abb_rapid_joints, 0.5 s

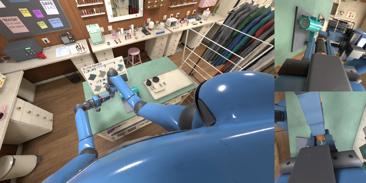R joints -16 31 77 18 -108 -85, 572 -2 172, -9 28 -95, 96 29 0, 27. L joints 2 10 86 68 -78 11, 563 29 181, 28 -90 -34, 10 -32 94, 30. Torso joints 827. Base. Camera 95 -30 860, 50 -23 -83, -42 -91 0
T_ROB_R: MoveAbsJ [-16.4,31.2,77.4,18.2,-107.8,-84.6], vmax, fine, tool0;
T_ROB_R: g_MoveTo 26.7;
T_ROB_L: MoveAbsJ [1.9,10.3,85.6,68.3,-77.8,10.8], vmax, fine, tool0;
T_ROB_L: g_MoveTo 29.8;
Set_torso [826.7];
Set_base [0.0,0.0,0.0];

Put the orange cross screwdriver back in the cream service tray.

T_ROB_R: MoveAbsJ [-16.4,31.2,77.4,18.1,-107.7,-84.8], vmax, fine, tool0;
T_ROB_R: g_MoveTo 0.0;
T_ROB_L: MoveAbsJ [1.8,10.1,86.0,68.1,-77.4,11.2], vmax, fine, tool0;
T_ROB_L: g_MoveTo 45.8;
